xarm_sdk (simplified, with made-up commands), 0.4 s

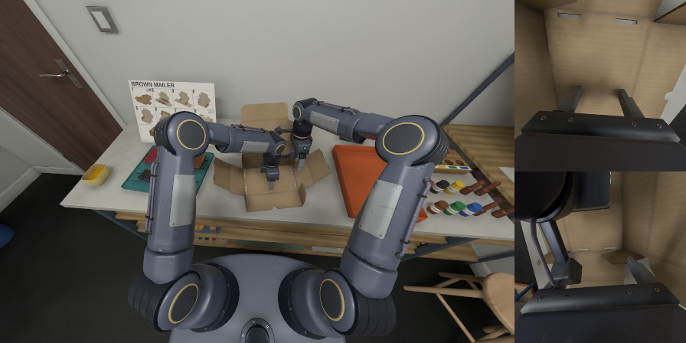R 540 -140 101, -9 -1 -100, 98 15 -9, 101. L 488 -35 15, 0 -1 -100, -99 -15 0, 69. Base. Camera 45 3 649, 61 3 -79, 4 -100 0
right.set_servo_cartesian([539.8, -140.4, 101.0, -174.6, 0.0, 98.8])
right.set_gripper_position(777)
left.set_servo_cartesian([488.5, -34.9, 14.7, -180.0, -0.3, -81.5])
left.set_gripper_position(537)
base.move(0.0, 0.0, 0.0)

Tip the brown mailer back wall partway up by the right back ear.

right.set_servo_cartesian([501.7, -146.6, 88.8, -173.2, 0.1, 98.8])
right.set_gripper_position(774)
left.set_servo_cartesian([488.2, -34.1, 1.3, -180.0, -0.2, -81.5])
left.set_gripper_position(538)
base.move(0.0, 0.1, 0.0)
